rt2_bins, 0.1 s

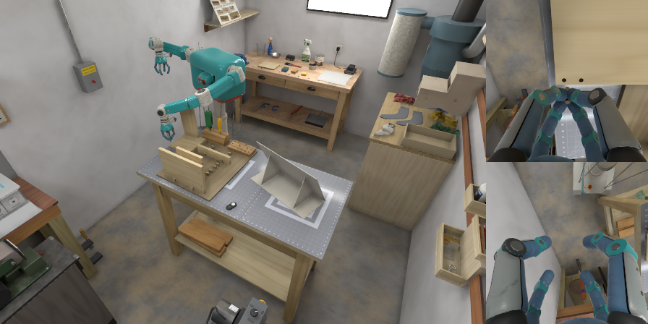R 310 -279 1318, -1 -1 -100, 72 70 -1, 56, tips 0 -34 123, 35 0 123, 0 35 123, -34 0 123. L 558 158 1039, -3 8 -100, -88 47 6, 2, tips 0 8 122, 7 0 122, 0 -7 123, -8 0 123. Base. Camera 1229 1670 2123, -52 -58 -63, -75 67 0

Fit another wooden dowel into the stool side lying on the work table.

0 128 128 128 128 128 128 143 128 128 128 128 128 128 128 128 128 128 128 128 128 127 122 128 128 128 255 128 128 128 128 128 128 128 128 128 128 128 128 129 128 128
